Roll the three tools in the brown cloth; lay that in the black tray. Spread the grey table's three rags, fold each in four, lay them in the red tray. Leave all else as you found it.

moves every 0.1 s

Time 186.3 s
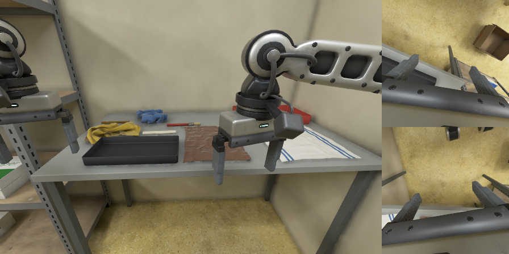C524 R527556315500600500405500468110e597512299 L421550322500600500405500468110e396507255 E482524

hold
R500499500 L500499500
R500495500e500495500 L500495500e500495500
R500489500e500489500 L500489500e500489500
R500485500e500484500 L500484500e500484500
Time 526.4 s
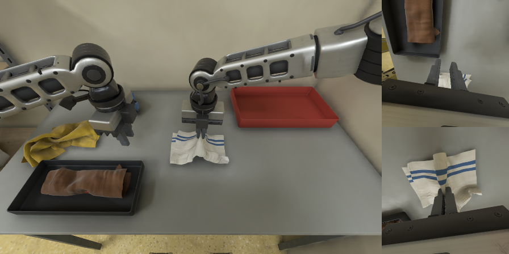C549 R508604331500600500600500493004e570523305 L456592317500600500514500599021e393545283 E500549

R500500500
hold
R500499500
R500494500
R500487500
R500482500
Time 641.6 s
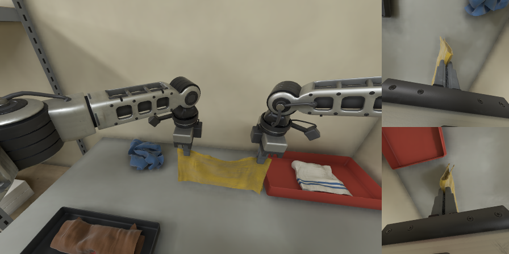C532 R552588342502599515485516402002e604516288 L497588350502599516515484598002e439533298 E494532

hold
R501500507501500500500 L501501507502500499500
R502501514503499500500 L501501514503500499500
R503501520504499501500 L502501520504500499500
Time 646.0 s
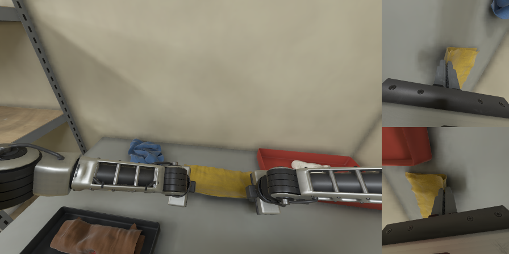C532 R551624335500589546500546411003e612546283 L494624343508583555512445582002e426551294 E494532

R498506491e502507496 L499506491
Re501506497 L500504495500500500490
L500501499500500500500
hold
R500500500
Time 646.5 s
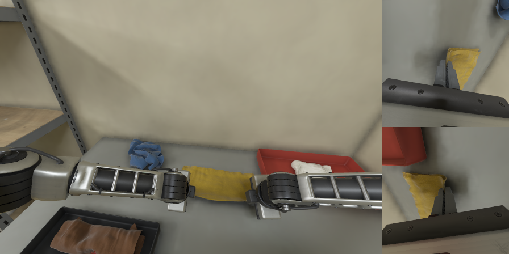C532 R551625333500589546501546411003e612548282 L494625341508583555512444582002e425552293 E494532

hold
hold
R500500500500500500510 L500500500500500500510
R500500499500500500506 L500500500500500500506
R500500499500500500506 L500500499
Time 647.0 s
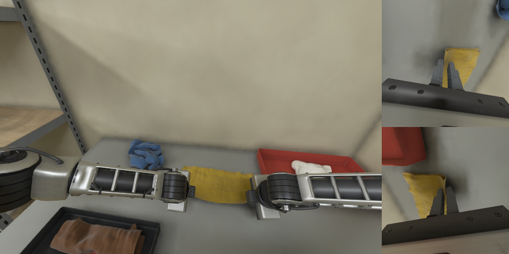C532 R551625333500589546501546411007e612548282 L494625341508583555512444582006e425552293 E494532

hold
L499500499500500500507
hold
L500500500
hold
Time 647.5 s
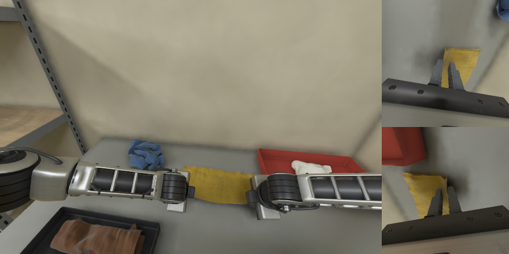C532 R551625333500589546501546411013e612548282 L494625341508583555512444582013e425552293 E494532

R500500499500500500504 L500500500500500500504
L500500499
R499500497 L500500497
R499499494e501504497 L499499495
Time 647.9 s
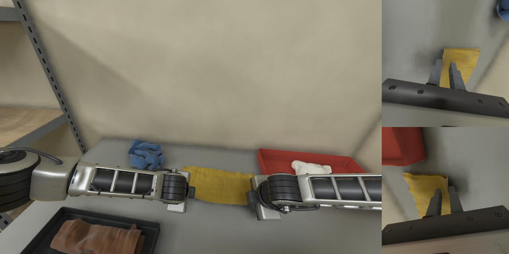C532 R550625332500589546501546411017e612549282 L494625341508583555512444582017e425552293 E494532

R499497492499500500500e503504495 L498497492
R499496490498500500500 L498496490
R498495489498500500500 L498495489
R498494491498500500500 L498494490
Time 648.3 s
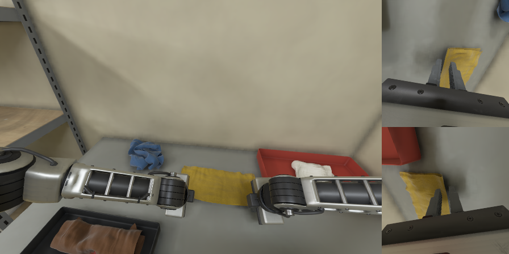C532 R550624328500590544501544410017e613549280 L493624337508583555512444582017e423551293 E494532

R499491494498499500503 L498491491
R499487497498497499500 L498488492
R498483499498495498505 L497485494
R497480499498493497500 L496481495
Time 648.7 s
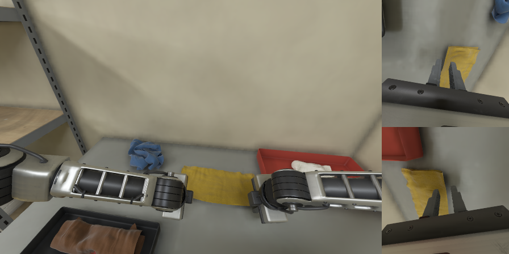C532 R549618326500591541505541409025e614547280 L492619333508583555512444582017e420549293 E494532

R497480500498492497505 L495479496500500500503
R497483500497490497500 L495479497e494484500
R496487501497490496504 L494482500
R495492502497490496500 L493485502
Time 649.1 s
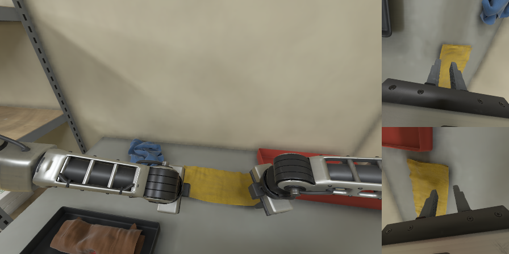C532 R548611326499593538520537409034e614544280 L490610332508583555512444582020e417543292 E494532

R494495504497489496504 L491486505500500500503
R492496506496487496500 L490486507499500500500
R491497508496486495504e490492513 L488486509
R490497509496485495500e488493514 L486487511499500500500
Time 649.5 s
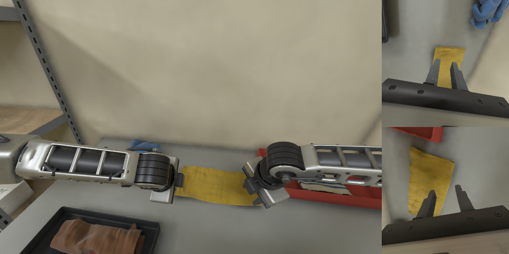C532 R545609329498595533538531413042e611542284 L485604335508583555512445582023e413539291 E494532

R490497510495484495504 L485488513499500500504
R489498511495483495500 L484487515499500500500
R488497513495483495504 L483487516498500501500
R487497514495483495500 L482488517
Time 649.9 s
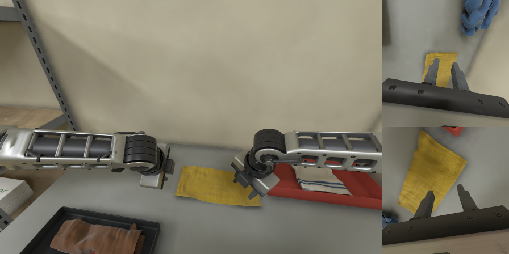C532 R540608333499597525560521423050e605540290 L479598341508584553512447584027e408535288 E494532

R487498515495482495503 L482489517498500500504
R487498515495482496500 L482489518
R487498515495482497504 L482489519499500500500
R487498515495482497500 L481489518498500501500
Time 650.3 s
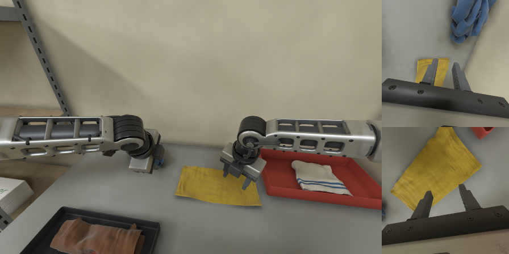C532 R534607340499598517580511440057e597539297 L471594348508586551513448585031e405532286 E494532

R487499515496483497503 L482490518498500501504
R487498515496483497500 L483491518
R488499514496484498500 L484492517499500500500
R489499513496485498500 L484492516498500500500e498494498
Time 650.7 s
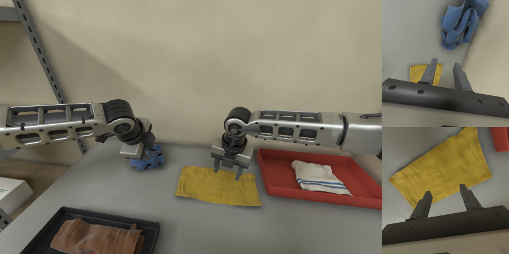C532 R529606346500599511592504462060e589539302 L464590356507587549513451586035e403531285 E494532

R491499511496486498504 L485492514498500500504
R491498511496488499500 L487493513
R492499509497490499500 L489494511
R493500507498491499500 L491494509499500500500
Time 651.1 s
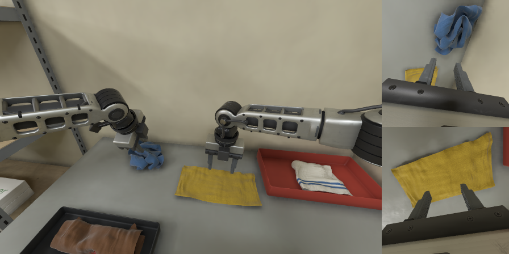C532 R525606350500600505598501479064e582539305 L458587361507588547513452587039e403530285 E494532

R495500505498493500500 L493496506
hold
R500500501500499500503
hold
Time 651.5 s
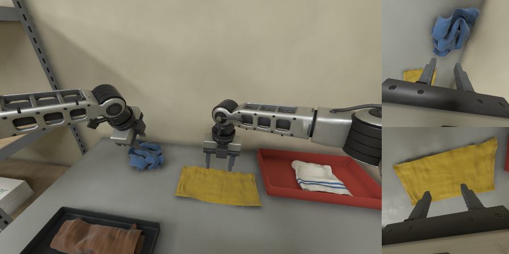C532 R524606352500600503599500485067e579540306 L456586363508588546513453587039e403529285 E494532

L500500500
hold
hold
R501509500
R501519499499500500500
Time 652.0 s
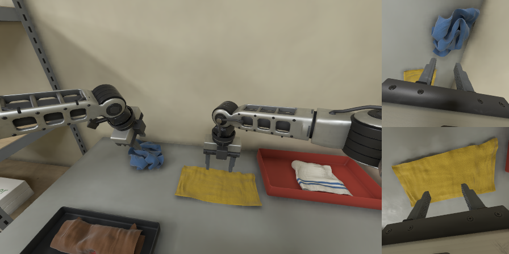C532 R524608352500600503599500485067e579540306 L456586363507588546513453587039e403529285 E494532

R501527499498500500500
R501529499498500500500
R501528500
R501524500499500500500e495508500
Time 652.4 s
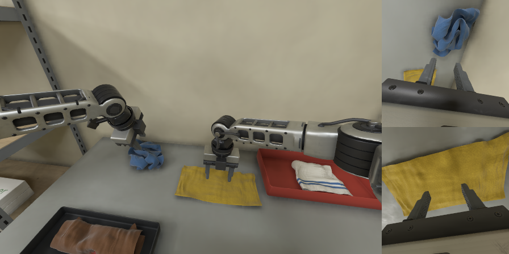C532 R524620351500600501599500485067e577546306 L456586363507588546513453587039e403529285 E494532

R500517500
R500512500
R500510500
R501509500
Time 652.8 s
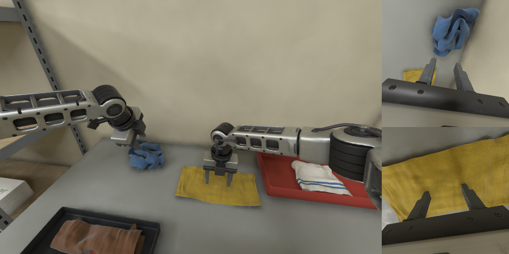C532 R525626351500600500599500485067e576549306 L456586363507588546513453587039e403529285 E494532

R500507500
R500506500
R500506500
R500505500
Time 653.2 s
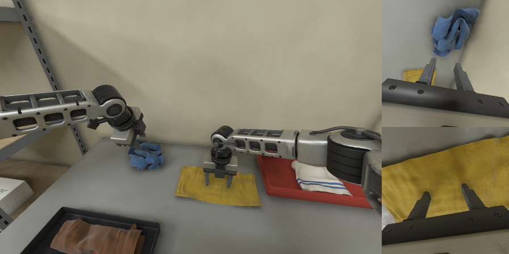C532 R525628352500600500599500485067e575550306 L456586363507588546513453587039e403529285 E494532

hold
R500502499500500500497
hold
hold
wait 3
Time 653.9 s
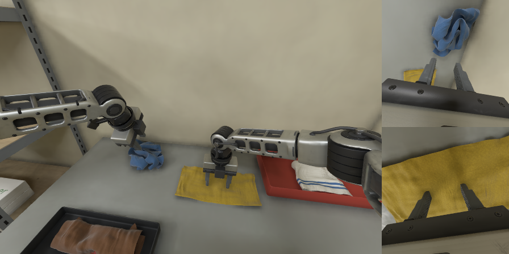C532 R524628352500600501599500485064e575550306 L456586363507588546513453587039e403529285 E494532

R500502500499500500493
hold
R501502499500500500490
R501502499500500500495
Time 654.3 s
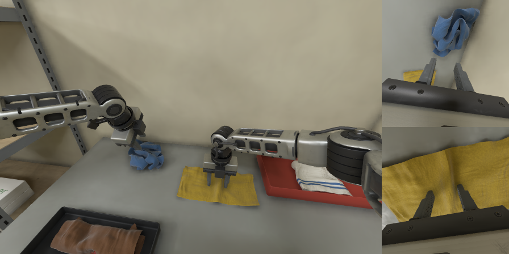C532 R524628352500600500599500485050e575550306 L456586363507588546513453587039e403529285 E494532

R501502499500500500497
hold
R500502500499501500490
R500502500
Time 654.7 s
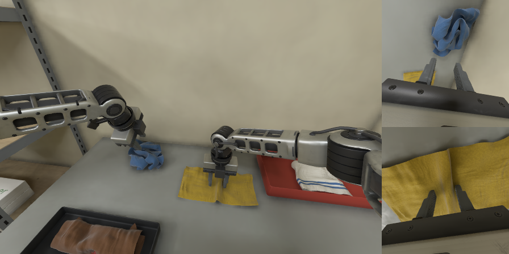C532 R524628352500600500599500485042e575550306 L456586363507588546513453587039e403529285 E494532

R500502500500500500493
hold
R501502499500500500495
hold
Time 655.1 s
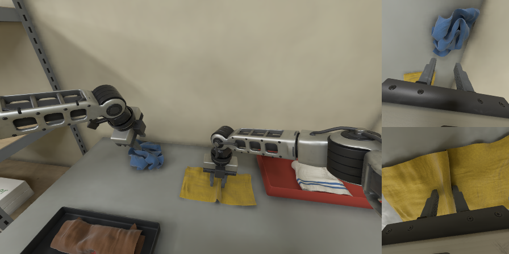C532 R524628352500600500599500485031e575550306 L456586363507588546513453587039e403529285 E494532

R500502500500500500494
hold
R500502499500500500494
hold
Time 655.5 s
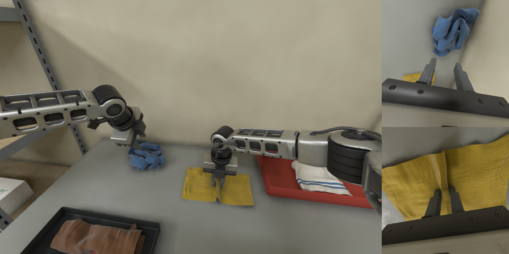C532 R524628352500600501599501485019e575550306 L456586363507588546513453587039e403529285 E494532

R501502500499500500494
hold
R501501500500500499495
hold
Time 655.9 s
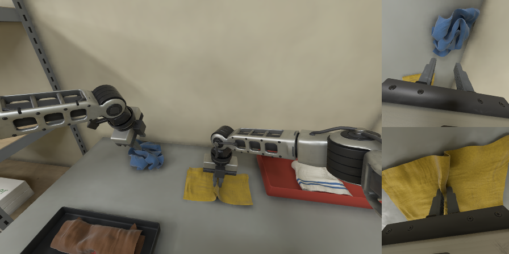C532 R524628352500600500599500485009e575550306 L456586363507588546513453587039e403529285 E494532

R500501499500500500495
hold
hold
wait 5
R500497500
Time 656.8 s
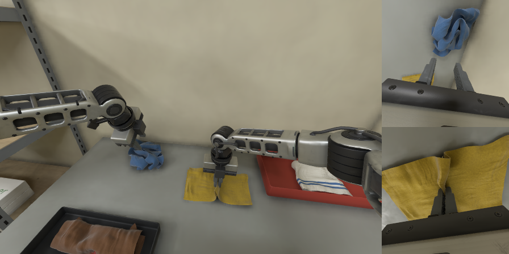C532 R524628351500600500599500485004e575550305 L456586363507588546513453587039e403529285 E494532

R500492500
R500487500
R500485500
R500483501
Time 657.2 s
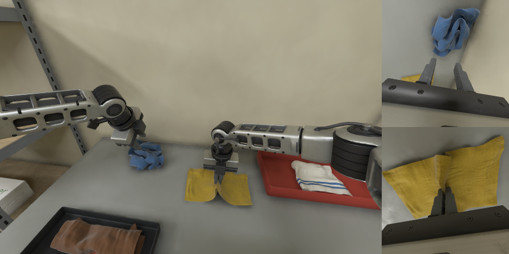C532 R524623351500600500599500485004e577548306 L456586363507588546513453587039e403529285 E494532

R500482501
R500483500
R500484500
R500487500
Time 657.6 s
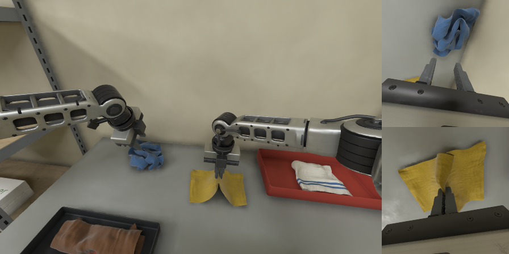C532 R524615351500600500599500485004e578544306 L456586363507588546513453587039e403529285 E494532

R500490500
R500494500
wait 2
R500500500
R500499500
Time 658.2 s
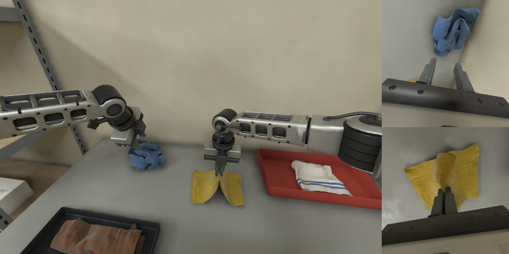C532 R524613351500600500599500485004e578543306 L456586363507588546513453587039e403529285 E494532

R500494500
R501488500
R501483501
R501480501
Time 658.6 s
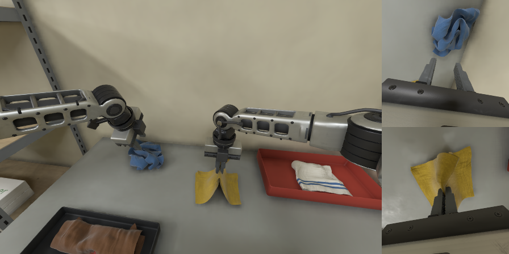C532 R525609352500600500599500485004e579541306 L456586363507588546513453587039e403529285 E494532

R500477501501500499500
R500476501
R500475501501500500500
R501474501
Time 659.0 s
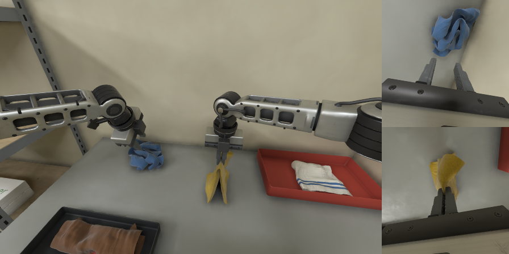C532 R525599352500600501599500485004e580536305 L456586363507588546513453587039e403529285 E494532

R501474501501500500500
R501475501
R500477500
R501479501
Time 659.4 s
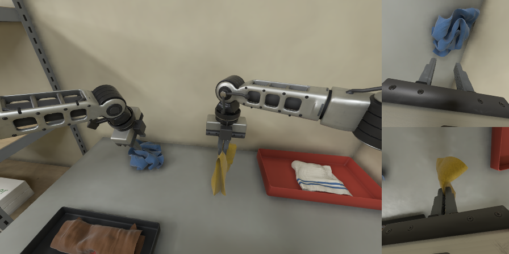C532 R525588352500600502599500485004e581531305 L456586363507588546513453587039e403529285 E494532

R501482501501500500500
R500485501
R500492500
hold
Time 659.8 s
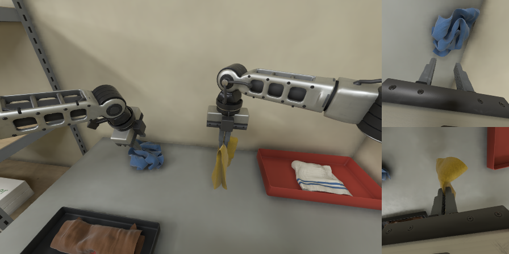C532 R525582353500600503599500485004e581529305 L456586363507588546513453587039e403529285 E494532

R500500500
hold
hold
hold
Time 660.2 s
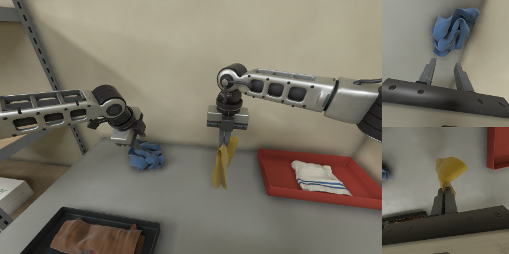C532 R525582353500600503599500485004e581529305 L456586363507588546513453587039e403529285 E494532

hold
hold
hold
hold
hold
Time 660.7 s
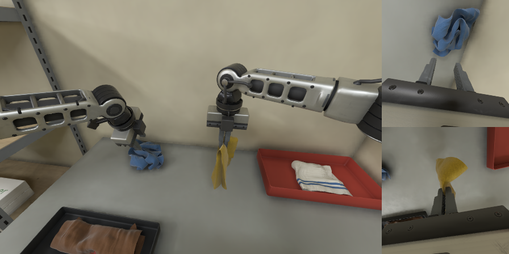C532 R525582353500600503599500485004e581529305 L456586363507588546513453587039e403529285 E494532

R506497502501496499500
R513493503502492499500
R519490504503489499500
R521488505504487499500
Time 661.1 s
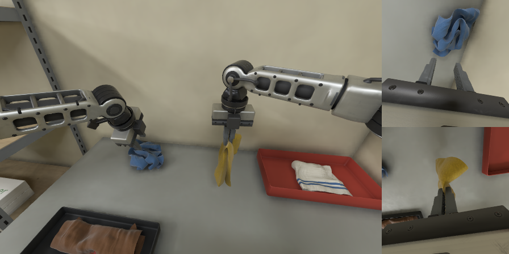C532 R530580354501600506600500495004e584528303 L456586363507588546513453587039e403529285 E494532

R522488506504486498500
R524487506504485497500
R525488506504484497500
R526490507504484497500
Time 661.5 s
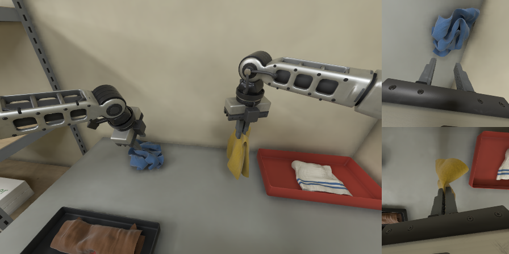C532 R540574356502599512599496517004e591526300 L456586363507588546513453587039e403529285 E494532

R526493508503484497500
R525495507503484497500
R524497507503485497500
R524499508503485497500e512498491
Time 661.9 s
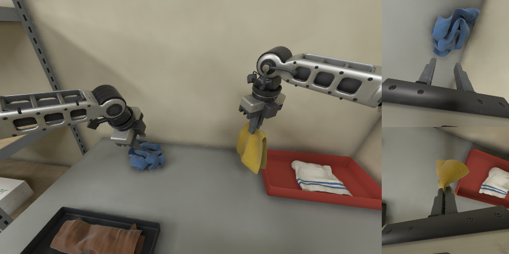C532 R551572359503598518592490538004e597526296 L456586363507588546513453587039e403529285 E494532

R526500509502484496500
R527500509502484496500
R528500509502484496500
R529501509502483496500
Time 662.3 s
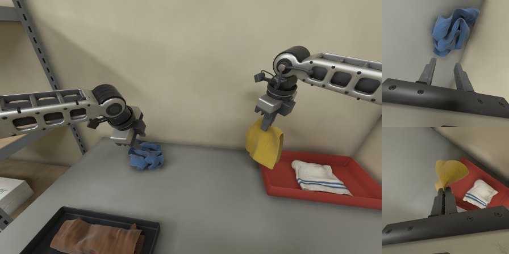C532 R562572363504598521580484558004e601525293 L456586363507588546513453587039e403529285 E494532

R529501510502483496500
R529500511501483496500
R529500511501483495500
R528501510502483495500
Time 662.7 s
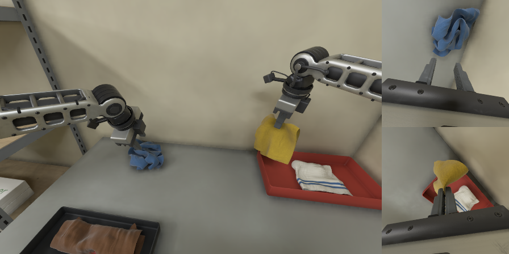C532 R574572368504597524562479576004e604527290 L456586363507588546513453587039e403529285 E494532

R527501510502484495500
R526501510501485495500
R523501510501486496500
R521501510501487496500
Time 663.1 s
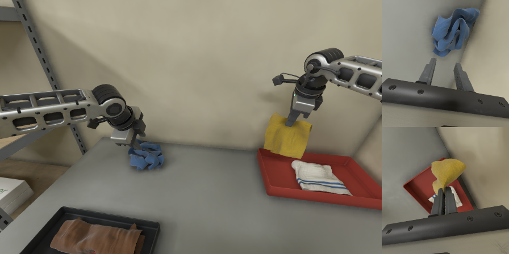C532 R585573372504596527542474587004e606528289 L456586363507588546513453587039e403529285 E494532

R518500510502488496500
R515501510502489496500
R512501509501491497500
R509502508501493498500
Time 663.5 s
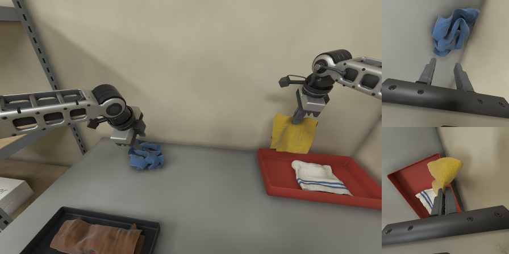C532 R592573376505595530526470592004e605528290 L456586363507588546513453587039e403529285 E494532

R506505508501495498500
R504509508501496498500
R503514508501496498500
R503517507502497499500
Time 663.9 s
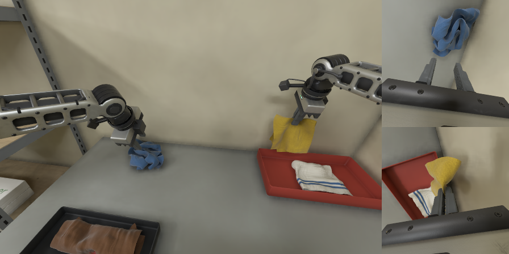C532 R594576380505595531519468593004e604530291 L456586363507588546513453587039e403529285 E494532

R502520506502497499500
R502520506
R501518505501498499500
R501514504501498499500
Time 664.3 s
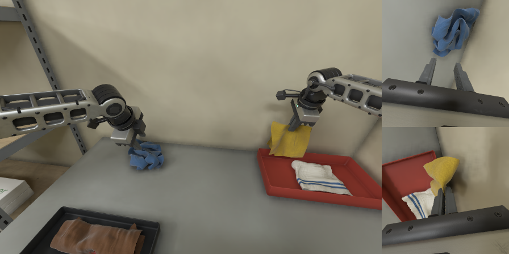C532 R595585382505594534516466593004e603533292 L456586363507588546513453587039e403529285 E494532

R501508502
hold
hold
hold
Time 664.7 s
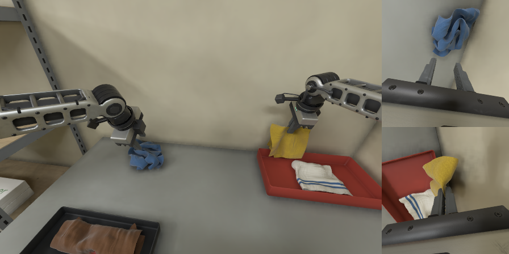C532 R595587383505594534514466593004e603534293 L456586363507588546513453587039e403529285 E494532

hold
hold
hold
hold
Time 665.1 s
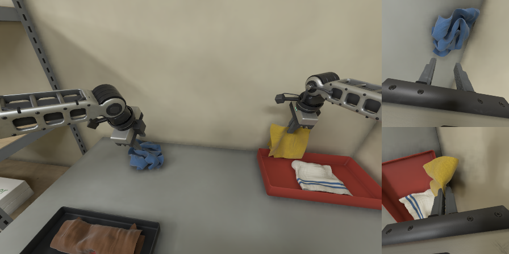C532 R595587383505594534514466593004e603534293 L456586363507588546513453587039e403529285 E494532

hold
hold
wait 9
R500504499
R500507498
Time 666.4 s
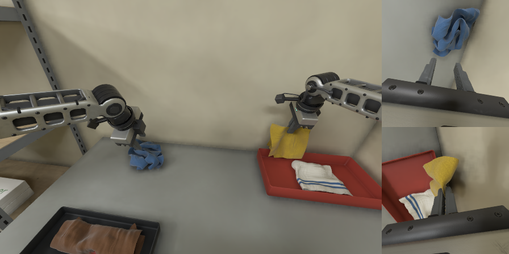C532 R595587383505594534514466593004e603534293 L456586363507588546513453587039e403529285 E494532

R500510496
R499510496501500500500
R499510496
R499510495
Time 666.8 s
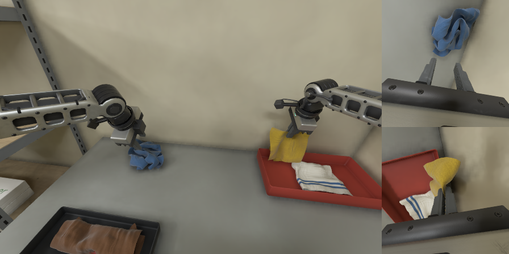C532 R595591381505594535514465592004e605536291 L456586363507588546513453587039e403529285 E494532

R499509492501500499500
R499508490502500499500e511498490
R498506488502500500500
R497506486502500500500
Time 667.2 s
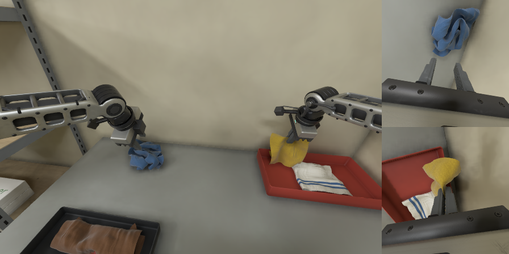C532 R594595377506593537514463592004e609536287 L456586363507588546513453587039e403529285 E494532

R497507485503500500500
R498508485503500500500
R498509485502500500500
R498511486503499500500
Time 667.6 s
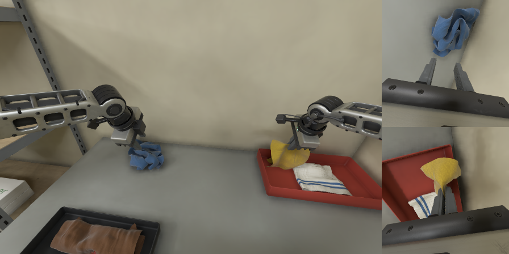C532 R593599371506591541514459590004e614537281 L456586363507588546513453587039e403529285 E494532

R498513486503499499500
R498515486503500499500
R497515486503500500500
R497515486503500500500
